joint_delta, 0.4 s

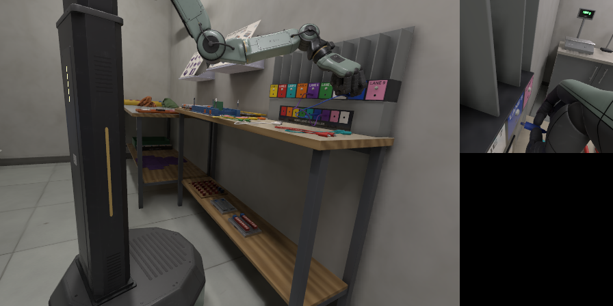R joints 44 26 80 -24 -69 73, 554 -535 977, 41 -13 -90, -29 -96 1, 0, tips 22 42 129, 25 66 131, 8 54 75, -13 52 68. Torso joints 751. Base. Camera -310 -827 934, 69 69 -23, 72 -69 7

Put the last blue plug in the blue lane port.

R495514478495506509501t501508496i501492496m500500500r500500500 B500500500
